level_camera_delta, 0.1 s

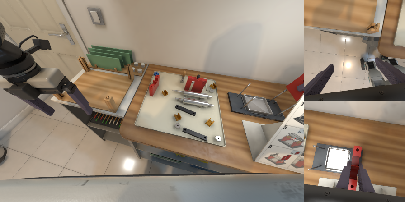R 644 320 310, 7 97 24, 97 -1 -25, 20. L -295 323 201, 0 100 0, 100 0 2, 128. Base. Camera 492, 0 80 61, 100 0 0

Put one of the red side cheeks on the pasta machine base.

R499501500500500500480 L500500500
